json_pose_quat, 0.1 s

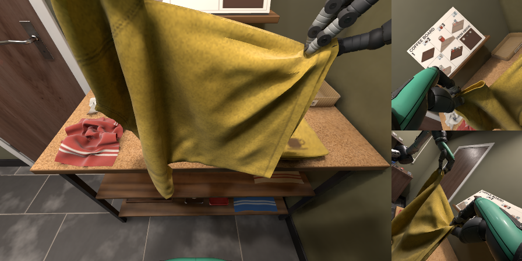R 388 -165 1173, 30 61 -74, 33 66 68, 0, tips 14 41 124, 21 50 126, 5 51 126, -12 47 121, -27 49 109. L 401 126 1274, 23 -9 -97, -92 30 -24, 0, tips 16 -38 125, 21 -51 126, 8 -49 127, -12 -47 122, -28 -48 109. Base. Head 0 38. Camera 158 0 1256, 68 0 -74, 0 -100 0
{"right": {"position": [0.388, -0.165, 1.173], "rotation": [0.083, 0.214, 0.907, 0.353], "gripper": 0.000, "thumb": [0.014, 0.041, 0.124], "index": [0.021, 0.050, 0.126], "middle": [0.005, 0.051, 0.126], "ring": [-0.012, 0.047, 0.121], "little": [-0.027, 0.049, 0.109]}, "left": {"position": [0.401, 0.126, 1.274], "rotation": [0.067, -0.581, 0.805, -0.102], "gripper": 0.000, "thumb": [0.016, -0.038, 0.125], "index": [0.021, -0.051, 0.126], "middle": [0.008, -0.049, 0.127], "ring": [-0.012, -0.047, 0.122], "little": [-0.028, -0.048, 0.109]}, "base": [0.000, 0.000, 0.000], "head": [0.000, 0.661]}

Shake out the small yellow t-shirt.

{"right": {"position": [0.388, -0.165, 1.129], "rotation": [0.083, 0.219, 0.911, 0.340], "thumb": [0.020, 0.075, 0.107], "index": [0.019, 0.030, 0.116], "middle": [0.005, 0.040, 0.120], "ring": [-0.012, 0.047, 0.122], "little": [-0.027, 0.050, 0.109]}, "left": {"position": [0.403, 0.125, 1.233], "rotation": [0.059, -0.578, 0.808, -0.097], "thumb": [0.019, -0.075, 0.106], "index": [0.019, -0.031, 0.116], "middle": [0.005, -0.037, 0.120], "ring": [-0.012, -0.048, 0.122]}}
